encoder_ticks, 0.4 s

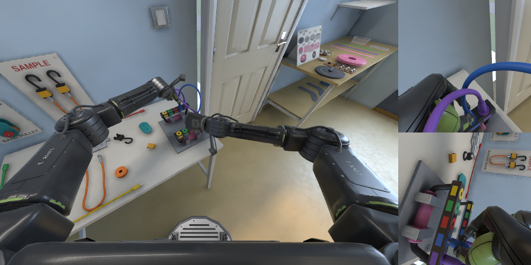R joints 69 27 -89 101 20 -42 -7, 567 19 909, 80 -8 -60, 7 100 -4, 2, tips 18 34 124, 16 57 126, 7 45 63, -10 43 56, -22 42 51. L joints 77 21 -83 56 52 -48 74, 725 116 916, 16 -35 -92, -94 -34 -3, 0, tips 15 -36 124, 16 -56 125, 7 -45 63, -10 -43 56, -22 -42 51. Torso joints 422. Base. Head 0 50. Camera 103 0 1386, 64 0 -77, 0 -100 0
2829,2357,1039,3194,2281,1569,1967,2,18,34,124,16,57,126,7,45,63,-10,43,56,-22,42,51,2928,2283,1107,2685,2639,1497,2886,0,15,-36,124,16,-56,125,7,-45,63,-10,-43,56,-22,-42,51,422,0,0,2048,2049,2616

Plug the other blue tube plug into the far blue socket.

2827,2356,1039,3191,2281,1571,1967,15,18,23,124,16,69,125,7,45,65,-10,42,58,-21,41,52,2931,2285,1109,2686,2641,1495,2884,16,15,-25,125,15,-69,125,6,-44,73,-10,-40,65,-22,-39,56,422,0,0,2048,2049,2617
